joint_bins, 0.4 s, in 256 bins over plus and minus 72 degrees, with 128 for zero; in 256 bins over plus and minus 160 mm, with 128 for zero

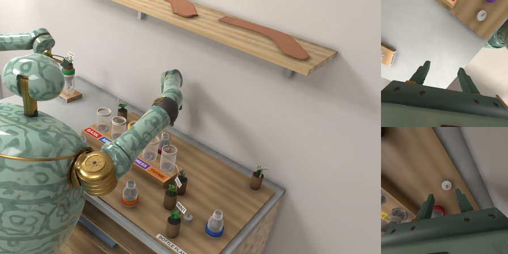R joints 124 14 -123 47 -88 101 -61, 676 -196 83, -1 0 -100, 81 -58 -1, 51. L joints 139 53 -102 111 -107 121 -69, 462 249 182, 0 0 -100, -100 -9 0, 68. Torso joints 207. Base. Camera -591 -710 929, 81 26 -52, 38 -91 15

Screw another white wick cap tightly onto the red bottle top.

126 126 128 123 128 129 121 108 128 128 128 128 128 128 128 157 128 128 128 128
